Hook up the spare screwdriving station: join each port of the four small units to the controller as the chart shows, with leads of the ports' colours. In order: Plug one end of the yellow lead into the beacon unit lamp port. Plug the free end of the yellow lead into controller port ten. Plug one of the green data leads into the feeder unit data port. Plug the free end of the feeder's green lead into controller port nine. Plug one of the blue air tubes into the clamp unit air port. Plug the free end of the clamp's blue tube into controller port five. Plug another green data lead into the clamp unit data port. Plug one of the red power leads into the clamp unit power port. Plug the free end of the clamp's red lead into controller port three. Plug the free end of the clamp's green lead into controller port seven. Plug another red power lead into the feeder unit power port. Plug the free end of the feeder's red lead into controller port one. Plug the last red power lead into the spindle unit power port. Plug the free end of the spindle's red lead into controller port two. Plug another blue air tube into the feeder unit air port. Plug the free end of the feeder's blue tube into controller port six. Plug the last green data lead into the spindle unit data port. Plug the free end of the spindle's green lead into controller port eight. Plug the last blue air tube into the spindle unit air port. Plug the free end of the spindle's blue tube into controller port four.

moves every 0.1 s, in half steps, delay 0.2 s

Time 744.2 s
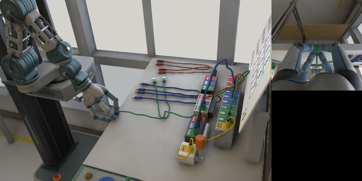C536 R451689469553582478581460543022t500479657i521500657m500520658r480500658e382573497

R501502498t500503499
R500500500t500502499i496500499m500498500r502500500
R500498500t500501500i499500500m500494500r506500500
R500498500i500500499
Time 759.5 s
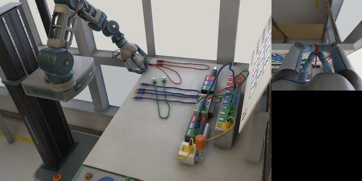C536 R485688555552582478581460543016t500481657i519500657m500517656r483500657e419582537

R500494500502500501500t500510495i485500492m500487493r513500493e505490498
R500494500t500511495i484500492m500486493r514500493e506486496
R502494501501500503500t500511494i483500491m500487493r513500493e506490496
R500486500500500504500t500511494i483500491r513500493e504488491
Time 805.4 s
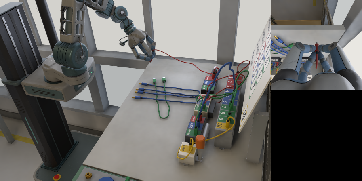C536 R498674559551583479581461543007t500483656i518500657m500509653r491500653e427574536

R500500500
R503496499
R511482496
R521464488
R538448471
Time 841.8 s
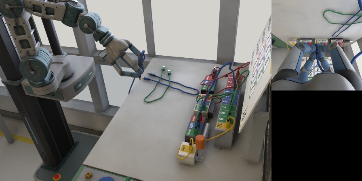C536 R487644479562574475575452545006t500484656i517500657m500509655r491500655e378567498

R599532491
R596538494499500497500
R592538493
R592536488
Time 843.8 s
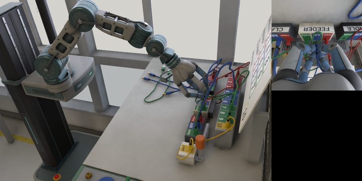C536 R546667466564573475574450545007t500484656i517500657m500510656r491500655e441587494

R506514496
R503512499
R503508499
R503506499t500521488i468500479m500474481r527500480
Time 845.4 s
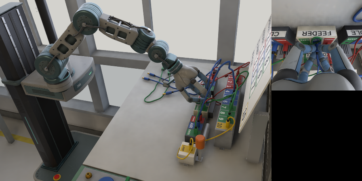C536 R547672465565572475574449545006t500484656i517500657m500510656r491500655e444590493

R503514499
R500506500
R497500501
R497494501
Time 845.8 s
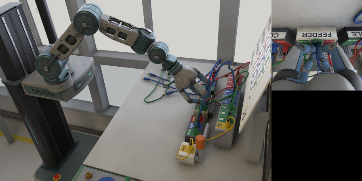C536 R547673465565572475574450545006t500484656i517500657m500510656r492500655e444591493

R497494501
hold
hold
R500500500
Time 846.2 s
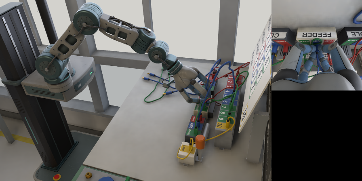C536 R547673465564573475574450545006t500485656i517500657m500510656r492500655e444590493

R500504500t500525484r534500472
Rt500518489i470500480m500476482r524500482
R500500500t500503497i490500493m500497495r502500495
Rt500492501i505500499m500513501r486500501
Rt500491501i507500500m500516502r483500502
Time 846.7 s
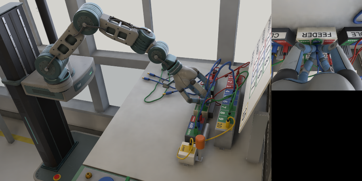C536 R547673465565572475574450545006t500484656i518500657m500510656r491500655e444590493

Rt500490503i507500501m500516503r482500504
R496500500t500490503m500509502r492500502
R490494502t500491503i502500501m500505501r498500501
R483484503t500491503i499500500r501500500
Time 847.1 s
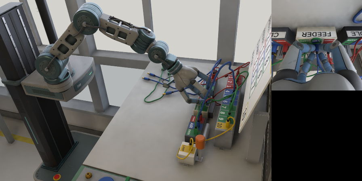C536 R547673465565572475574450545024t500480655i524500657m500523657r477500657e444590493

R477472507t500492503i499500500
R473462510m500500501r501500500
R471462515502496505500m500498500
R470466521502494510500t500502499m500499500
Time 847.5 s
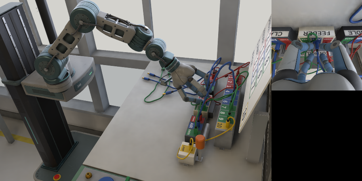C536 R544669466565572475574450545036t500472658i525500658m500527658r474500657e441587494

R470478530502488519500t500509497i493500498m500493497r506500498
R471494537503484526500t500505498i499500500m500498499r501500500
R475502539506482529500t500507497i493500497m500491497r507500497
R474502541505480531500t500501500i503500501m500501501r498500501
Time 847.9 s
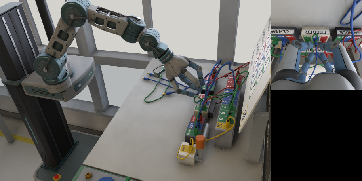C536 R538663471560577479575454548034t500472658i524500657m500526658r476500657e434582495

R471502542505480531500t500500501
R472504544505480531500
R473504543505480531500
R473506543506480534500
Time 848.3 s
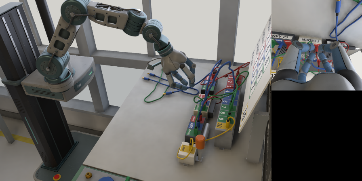C536 R531663480545589489576469557026t500477657i522500657m500522657r478500657e435580496

R471518544506482534500
R471534544504484533500
R473550543503490532500
R475562539502496528500e542532513
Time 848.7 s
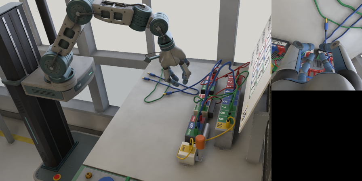C536 R524666489524597497573484567029t500476658i524500658m500524657r476500658e440582498

R481558531501498522500
R484544519501500516500
R493522510
hold
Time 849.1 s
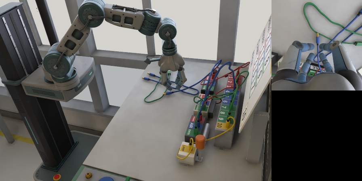C536 R518677497503600500571498570029t500476658i524500658m500524657r476500658e449587501

hold
R500500500
hold
R498500499499498493500
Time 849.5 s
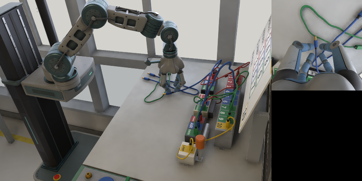C536 R517680499500600500572500570029t500476658i524500658m500524657r476500658e450588502

R496500498501498485500
R495500497500500476500
R493500497500500471500
R492498498499498469500
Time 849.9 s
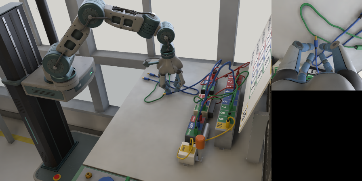C536 R517680498508600500571494570029t500476658i524500658m500524657r476500658e447587501

R492498498501498470500
R493502497500500476500
R495504497501500485500t500506500i495500500m500495500r505500500
R498510499
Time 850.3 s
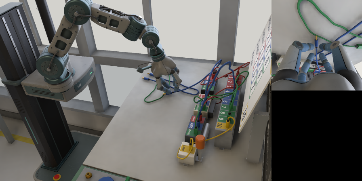C536 R516680498529596500567479571029t500476658i524500658m500524657r476500658e436582500

R499516502501500498500i495500500m500495500r505500500
R500512500t500502499i497500499m500497499r503500499
Ri498500500m500498500r502500500
R500504500r501500500
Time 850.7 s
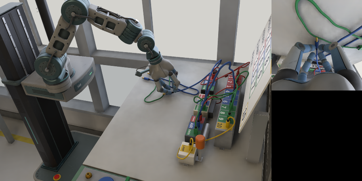C536 R516683498534594500566476571019t500482658i519500658m500519657r481500658e434581499

R500510500
R500514500t500500501
R499514497500498500500
R496508494500492500500
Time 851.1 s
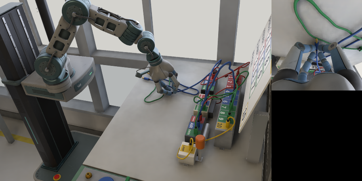C536 R516684498534594500566476571017t500482657i518500658m500518657r482500657e434582499

R493504488500484500500
R488504479500474500500
R486504473500466500500
R483504470500464500500
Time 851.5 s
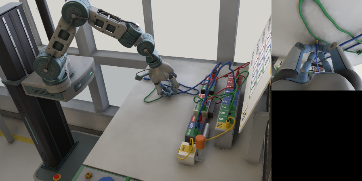C536 R515685496534594503560476576017t500482658i517500657m500518657r482500657e434582498

R481504469500466500500t500500499
R472502465499472502500i502500501
R464504459498478504500
R458504458498486504500i502500501
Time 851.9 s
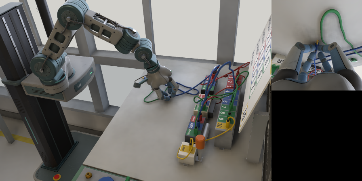C536 R512685491533594511539476589017t500482658i517500657m500518657r482500657e432583492

R457502460
R457500469501504503500
R456502475500514504500
R458502485498526504500
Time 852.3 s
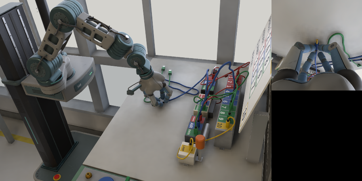C536 R503685482530595513533477592017t500482657i518500658m500518657r482500657e427582487

R459502494498534504500
R460502496500538504500
R461502497501538503500t500500501
R460502501499538502500i501500500
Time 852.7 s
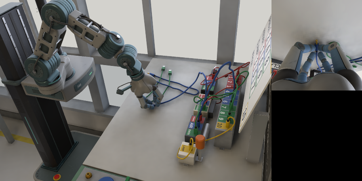C536 R494686479530595506551479583017t500482657i518500658m500518657r482500657e421579488

R457502506498538504500
R455502516500538504500e468488520
R454502527500538504500
R452502532501536503500t500501500i499500500
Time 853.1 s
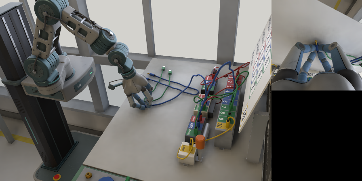C536 R485686480529596498573480566017t500482658i519500658m500518657r482500657e414576491

R458502533501534503500
R466502526500526504500
R475502519501518503500
R489502510501510503500t500500499
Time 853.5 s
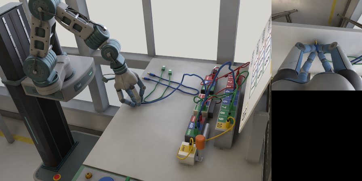C536 R476686486526596492587481545016t500482658i519500658m500518657r482500657e408573496

Ri498500499
R500502500500500500500
hold
hold
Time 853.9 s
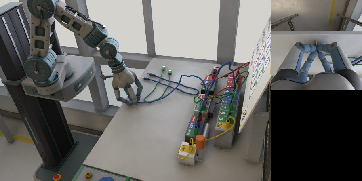C536 R473686488524597490590482539016t500482657i519500658m500518657r482500657e406572498

hold
Ri498500499
R498502504499500502500
R485502517502500505500i497500499
R472502531504500511500t500500501
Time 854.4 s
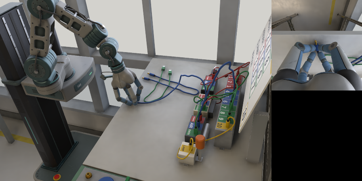C536 R473686488524597490590481539017t500482657i519500657m500518657r482500657e406572498

R462502538505500513500i497500500
R462502538505500513500
R470504530
R478506518502500501500
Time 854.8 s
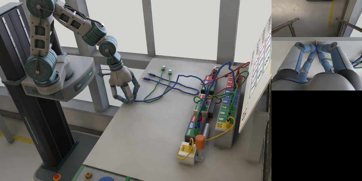C536 R468686493518598492591486539017t500482658i518500657m500518657r482500657e405571499

R487508509498500490500
R491508505493500481500t500501499i498500499
R494508504489500473500e465502512
R494508504488500470500e463506518
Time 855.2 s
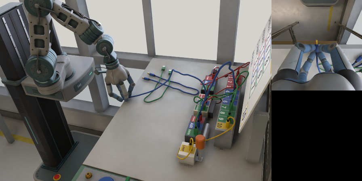C536 R463687497518598493591486538018t500481658i518500658m500518657r482500657e402570500

R492506503487500467500t500502499e469506523
R495508502487500467500t500502499
R496506503487500467500i498500498e487512532
R497506501489500473500t500502499
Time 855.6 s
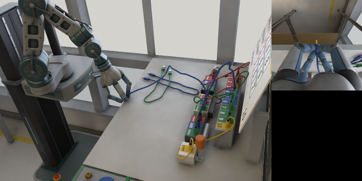C536 R462688498538591484587471540018t500481658i518500658m500518657r482500657e395571503

R497504501491500478500e495518533
R500504500494500484500t500502499
Ri497500499
R500502500499498497500t500503499
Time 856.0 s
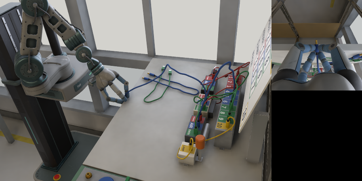C536 R461689498556580477579457543017t500481657i519500657m500518657r482500657e393574510

hold
Ri496500499
hold
hold
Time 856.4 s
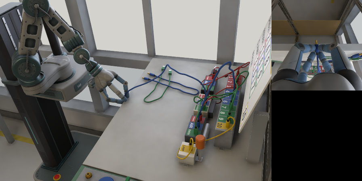C536 R461689498559577476577455545017t500482657i519500657m500518657r482500657e393574512

hold
hold
R503500499t500501500i498500500m500495500r505500500
R503498499i499500500
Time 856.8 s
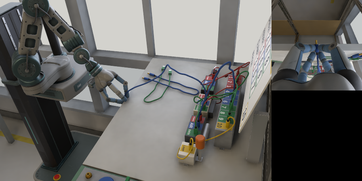C536 R461689498559577476577455545017t500482657i519500658m500518657r482500657e393574512

R502496501t500501500m500495500r505500500e486500502
R500494500501500503500t500501500m500500499r505500500e480500500
R498484499502502505500t500502499i497500499m500498499r501500499
R501476498503500508500t500513494i482500491m500482490r517500490
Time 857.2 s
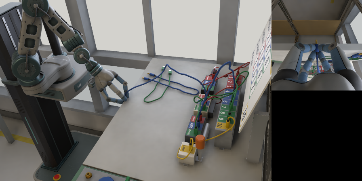C536 R461689498559577476577455545015t500481658i519500658m500515658r486500658e392574512

R504466497503500508500t500522487i467500479m500467478r530500478
R508458497504500506500t500528482i459500469m500460468r539500469
R524456491500500500500m500463470r537500470
R538460485496500494500m500464471r535500471
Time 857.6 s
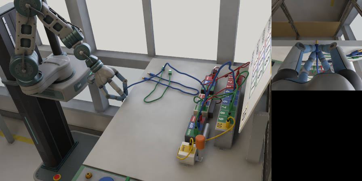C536 R461684498555580477580458544008t500484657i517500657m500511656r489500656e386572509

R541468484495500491500t500521487i467500477m500470478r529500478
R533474487497500492500t500518489i471500481m500474482r525500482
R517484492498500495500
R506494496
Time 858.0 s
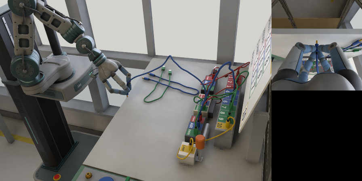C536 R468675496557579476579457544007t500484656i517500657m500510656r491500656e384570506

hold
hold
R511480496
R525458490
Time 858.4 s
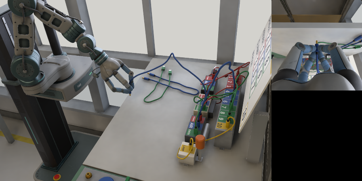C536 R470673494558577476578455545007t500484656i517500657m500510656r490500656e384570506

R547442480501500498500
R565438469
R583448460499500497500
R593460453
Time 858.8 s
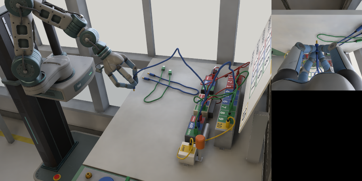C536 R478664491559577476577455544007t500484656i517500657m500510656r490500656e383569504

R596466452499500497500t500520488i469500479m500472480r527500480
R596468452t500522487i465500476m500469477r531500477
R596468452500500496500t500525484i462500472m500466473r534500473
R598468451t500526483i461500470m500464471r535500471
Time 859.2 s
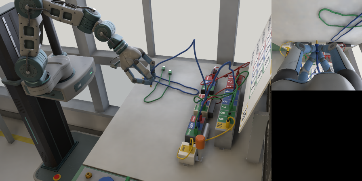C536 R497655481560577476577454545007t500484656i517500657m500510656r490500656e394571500

R596468450498502495500
R597470453
R599474454e579534482
R598480456499500497500
